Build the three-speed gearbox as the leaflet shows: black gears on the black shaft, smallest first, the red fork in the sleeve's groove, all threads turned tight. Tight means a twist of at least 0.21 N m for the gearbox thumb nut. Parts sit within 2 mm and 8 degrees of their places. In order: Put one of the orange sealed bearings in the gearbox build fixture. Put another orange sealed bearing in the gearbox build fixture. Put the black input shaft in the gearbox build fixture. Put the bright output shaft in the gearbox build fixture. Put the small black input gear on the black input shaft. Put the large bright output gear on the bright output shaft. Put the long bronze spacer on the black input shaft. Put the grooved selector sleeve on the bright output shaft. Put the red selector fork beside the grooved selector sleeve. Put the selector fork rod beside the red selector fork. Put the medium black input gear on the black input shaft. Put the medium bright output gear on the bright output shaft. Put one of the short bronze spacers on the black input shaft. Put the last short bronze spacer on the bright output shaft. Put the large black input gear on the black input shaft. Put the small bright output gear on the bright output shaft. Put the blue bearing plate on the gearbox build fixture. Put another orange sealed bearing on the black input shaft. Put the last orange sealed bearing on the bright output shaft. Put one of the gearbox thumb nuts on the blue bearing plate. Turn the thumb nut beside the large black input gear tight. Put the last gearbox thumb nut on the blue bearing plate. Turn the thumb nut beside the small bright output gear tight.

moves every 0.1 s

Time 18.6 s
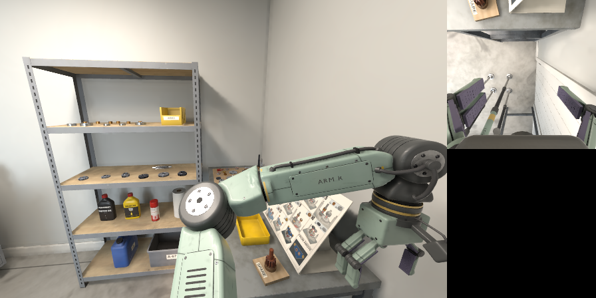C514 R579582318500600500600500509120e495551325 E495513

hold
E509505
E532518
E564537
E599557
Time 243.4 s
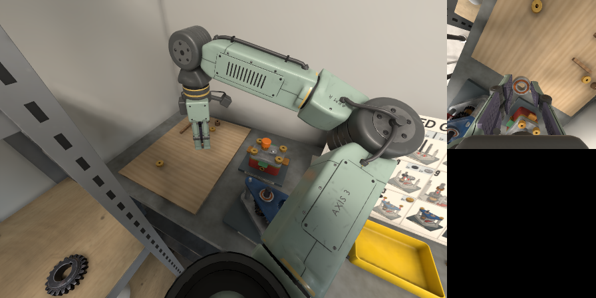C545 R488584344500600501489498599033e566546302 E503544

R543493460e535509460
R543493460498498500500e533509456
R543493462e529499446
R543494461499498499500e526497440
R543493460e522495434
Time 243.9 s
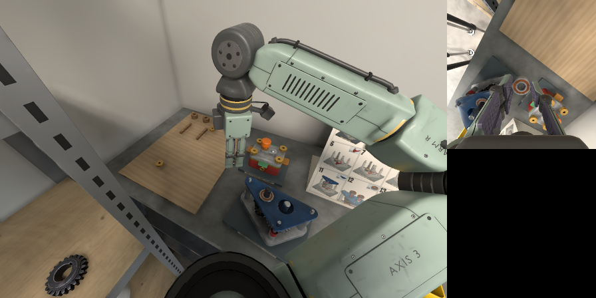C545 R511580324500600501487499599033e582548276 E503544

R542493461499498500500e518502435
R543493461e513502431
R544494460499498500500e507502426
R541495462e498497424
R534504469e494500435
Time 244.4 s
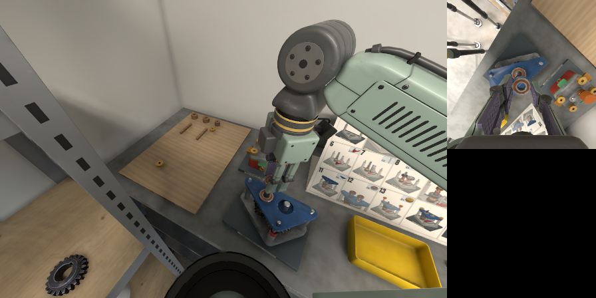C545 R532577303500600501484499599033e587548239 E503544

R526513477499499500500e493503449
R515518487e494502467
R506515495e496500482
R501508499e498499493
hold
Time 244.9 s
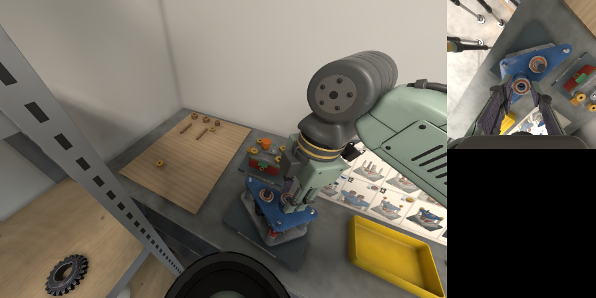C545 R539584297500600500483500599033e584549223 E503544

hold
hold
R500503500
R501507500
R501509500
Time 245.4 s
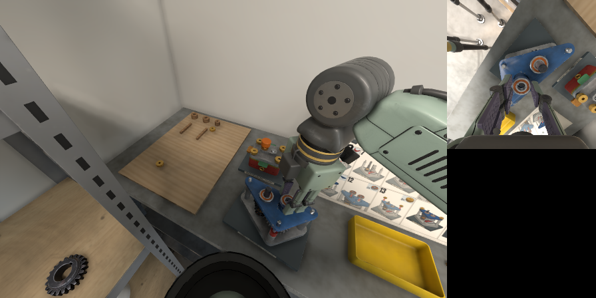C545 R539585297500600500483500599033e585550223 E503544

R500510500
R500509500
R500508500
hold
hold
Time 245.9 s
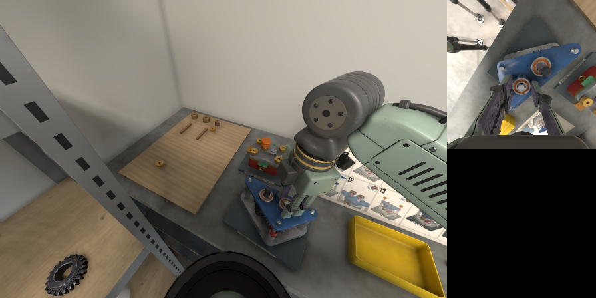C545 R539589297500600500483500599033e585552223 E503544

hold
R500500501500500500510
R500500501500500500509
hold
hold
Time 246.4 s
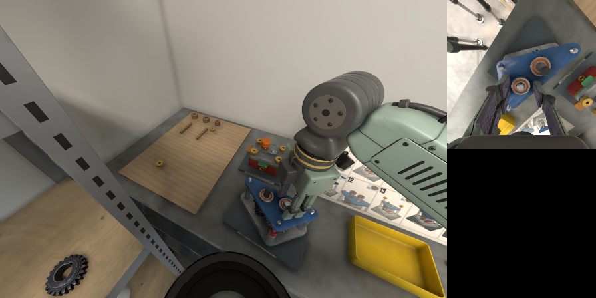C545 R539589297500600500483500599042e585552223 E503544

R500498499
R500494500e498495498
R500493500500500500477
hold
hold
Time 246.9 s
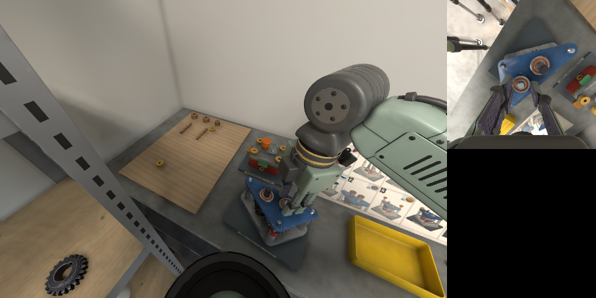C545 R539587297500600500483500599028e585550223 E503544

R500500500
hold
hold
R500501500
R500504500
R500508500
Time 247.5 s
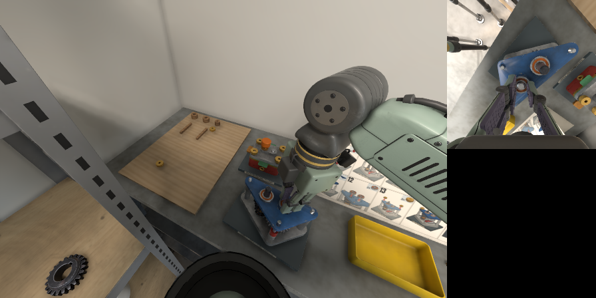C545 R539588297500600500483500599019e585551223 E503544

R500510500
R500510500
R500512500
R500513500
hold
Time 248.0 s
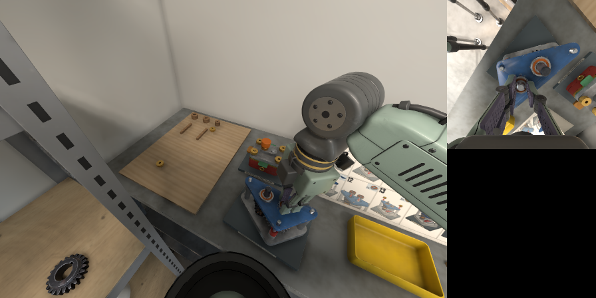C545 R539589297500600501483499599020e586552223 E503544

hold
R500505500
R500495500e498494500
R499477503499500500500e496484504
R497460507e494475511
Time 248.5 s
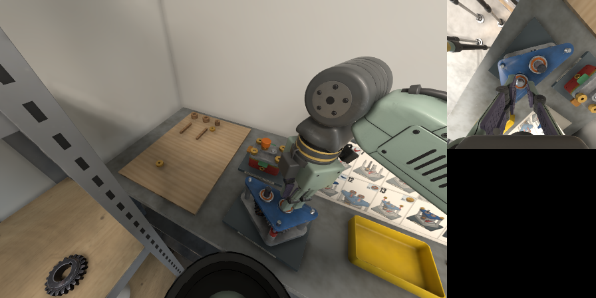C545 R539583298500600500483500599019e585549223 E503544

R491463519e496474526
R485477533500500500518e502484547
R480495543e504492558
R478507548e503499563
R477513549e500502561
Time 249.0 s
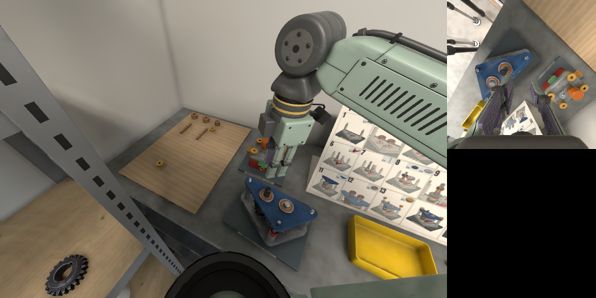C545 R531577317500600500483500599035e585542247 E503544

R477515549e494499556
R477516550e489495551
R477516550e486495549
R477515550e484497548
R478514549
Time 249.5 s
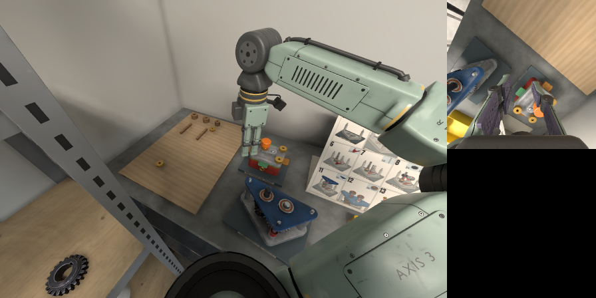C545 R519585342500600499483501599037e579541274 E503544

R478514549e483515551
R477515550e481519551
R477516550e477515547
R477516550e474508541
R477515549e471508539
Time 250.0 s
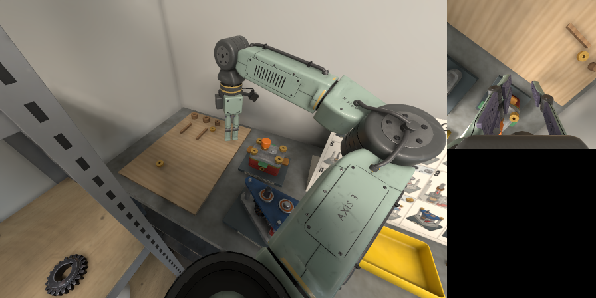C545 R507592368500600499483501599037e568546300 E503544

R478515550e469509538
R478515550e466511537
R478515549e464511534
R477516550e460512533
R478516550e457512531
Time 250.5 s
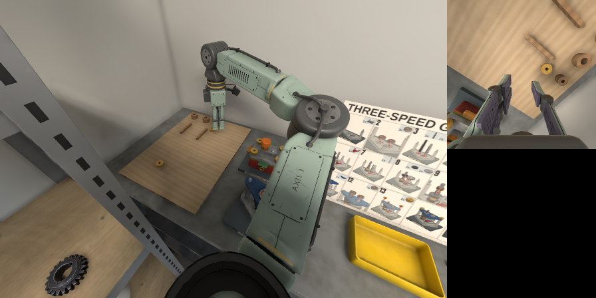C545 R496600393500600499483501599037e549552319 E503544

R481516543e461513526
R485516534e468513519
R492515520e482510511
R497514509e495507504
R500508503
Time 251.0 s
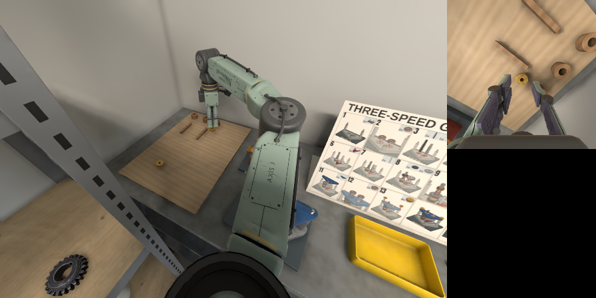C545 R490607405500600500483500599037e535557328 E503544

hold
hold
R501506500
R501512501
R500517501
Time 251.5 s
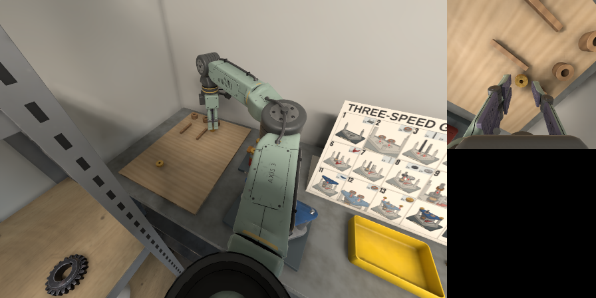C545 R490611406500600500483500599037e536559328 E503544

R499518500
R500514499
R501509500
hold
R500501500
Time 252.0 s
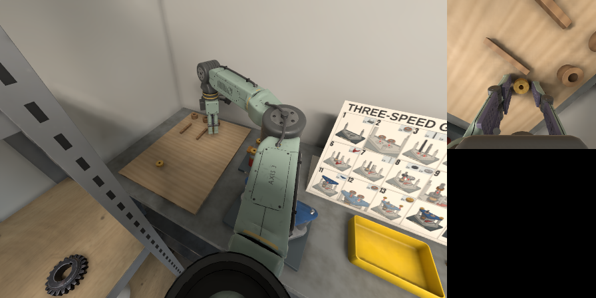C545 R490616406500600500483500599037e537562328 E503544

R500500500500500500480
hold
hold
hold
hold
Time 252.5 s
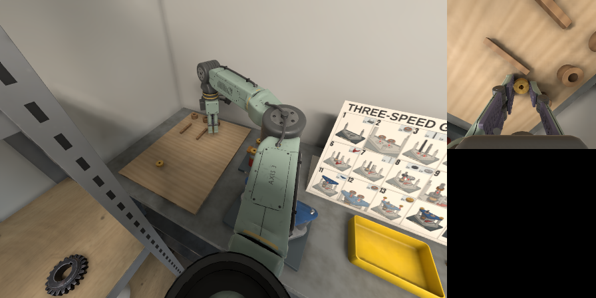C545 R490616406500600500483500599027e537562328 E503544

hold
hold
hold
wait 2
R499492500
R500483499
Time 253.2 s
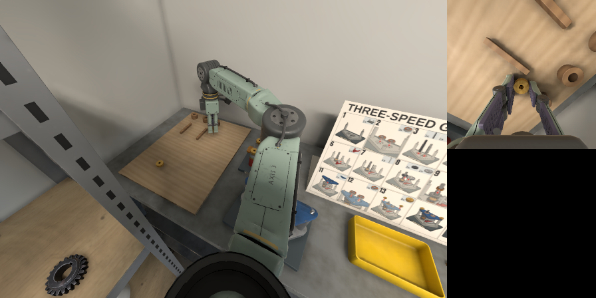C545 R490615405500600500483500599026e537562328 E503544

R502468495500498500500e501482494
R505459488500497500500e506477491
R509459475500496500500e518477485
R512467463499496500500e530480478
R516477454499495500500e538484473
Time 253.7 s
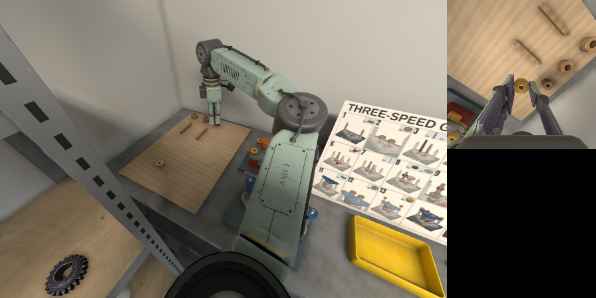C545 R493597396500600501478499598026e544552322 E503544

R517484451499495500500e540488470
R518488450499495500500e538491468
R518488450498495501500e535492467
R518488450498494500500e532494467
R518488448499494500500e531494465
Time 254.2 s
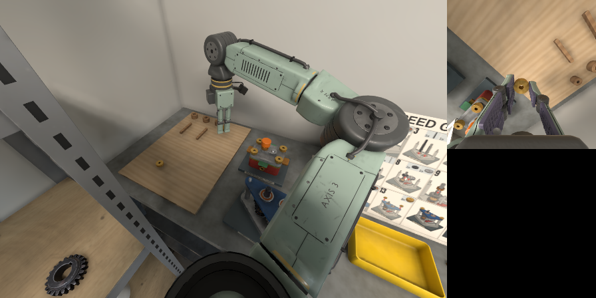C545 R502590370500600501469499595026e563546305 E503544

R517489449499494500500e529496464
R517488450499494500500e526497464
R518488450499495500500e524499464
R518488448498495500500e524502462
R518488449498495500500e522503461
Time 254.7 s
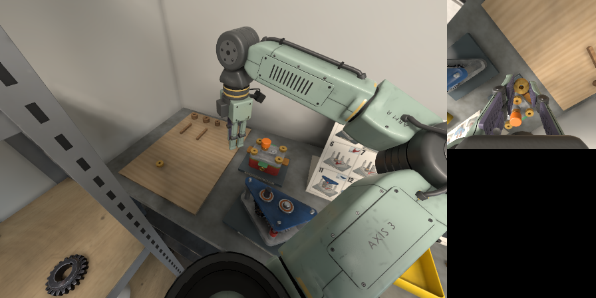C545 R511584344500600501459499591026e577545285 E503544

R518488450499494500500e519504461
R517489450499495500500e518506461
R516491452499496500500e516508462
R514501461499497500500e513507464
R510512472498497501500e508501465
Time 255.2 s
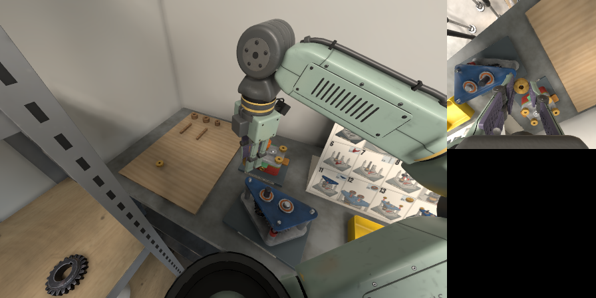C545 R519579320501600502452499588026e585548265 E503544

R505516485498498501500e504499476
R502513494e502502490
R500507499500499500500e502503498
R500503500
hold
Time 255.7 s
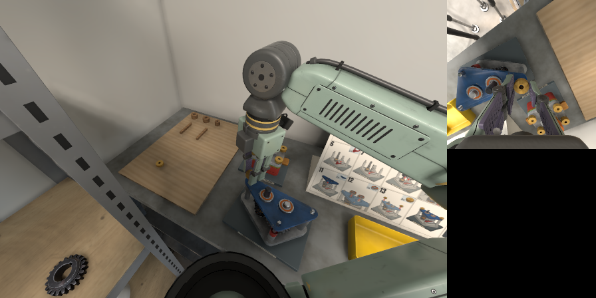C545 R521585316500600500450500587026e586548259 E503544

hold
R500501500
R500503500
R500505499
R500506499
R500506500
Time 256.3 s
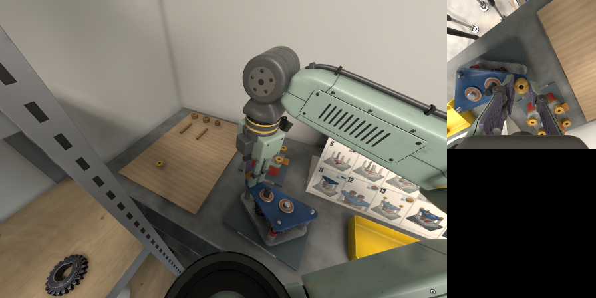C545 R521587315500600500450500587026e587549258 E503544

R500504500
hold
hold
R500501500500523500500e496485489
R501501500500545500500
